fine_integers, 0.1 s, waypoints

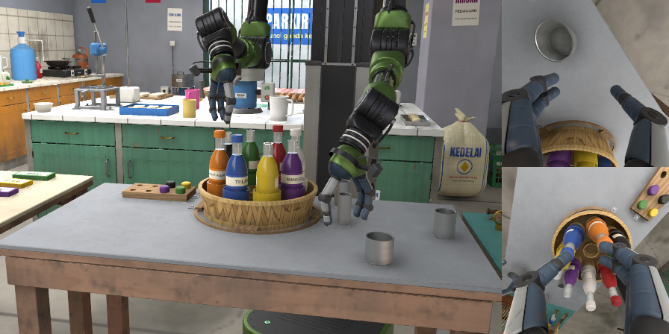R 526 -73 1036, 0 -1 -100, -58 -82 1, 39, tips 0 -29 145, 12 28 146, -12 28 146. L 597 291 857, 0 0 -100, 89 -45 0, 76, tips 0 47 146, 12 -46 147, -12 -46 147. Base. Camera 1627 663 1210, -84 -50 -23, -51 86 1
52646,-7345,103609,29865,-9516,-25,3936,0,-2871,14513,1151,2772,14637,-1152,2778,14639,59742,29063,85740,26731,16497,-27,7559,0,4670,14551,1152,-4604,14665,-1151,-4594,14680,0,0,0

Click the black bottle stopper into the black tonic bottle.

51017,-15843,100611,29613,-9115,-77,3923,0,-2844,14521,1152,2863,14613,-1152,2790,14633,59721,28977,85780,26786,16446,-1,7568,0,4699,14550,1151,-4578,14587,-1152,-4662,14679,13,30,-5
